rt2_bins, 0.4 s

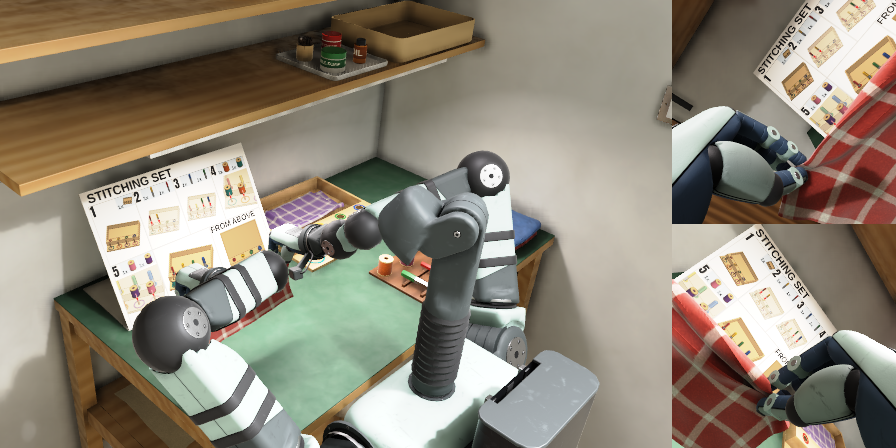R 504 -100 201, 38 -1 -93, 93 -2 38, 0, tips 12 29 106, 21 41 105, 3 41 106, -8 37 47. L 507 95 200, 37 0 -93, -93 1 -37, 0, tips 13 -34 103, 20 -44 105, 4 -42 104, -8 -36 47. Base. Camera -323 674 976, 56 -65 -51, -72 -69 7

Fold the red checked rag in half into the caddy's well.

0 128 127 127 128 128 128 255 128 128 128 128 128 128 128 128 128 128 128 128 129 127 128 128 128 128 255 128 128 128 128 128 128 128 128 128 128 128 128 141 75 126
